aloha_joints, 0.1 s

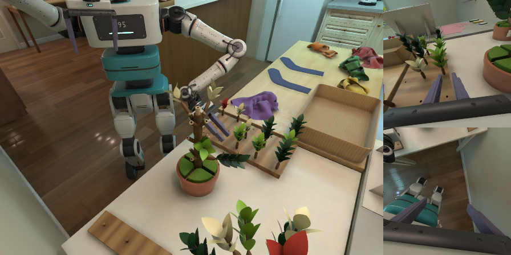R joints 129 20 -88 105 -45 104 -113, 285 -75 428, -9 -17 -98, 36 -92 12, 128. L joints 54 59 -101 118 -1 -95 122, 458 403 77, 62 59 -51, 68 -73 -2, 32. Torso joints 372. Base. Camera 1103 203 694, -76 7 -65, 11 99 -2
[0.941, 1.023, -1.755, 2.055, -0.026, -1.664, 2.132, 0.25, 2.256, 0.353, -1.536, 1.840, -0.790, 1.821, -1.964, 1.00, 0.372, 0.000, 0.000, 0.000]

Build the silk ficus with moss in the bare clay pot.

[0.939, 1.051, -1.732, 2.028, 0.007, -1.618, 2.139, 0.25, 2.256, 0.352, -1.536, 1.839, -0.790, 1.821, -1.964, 1.00, 0.372, 0.000, 0.000, 0.000]
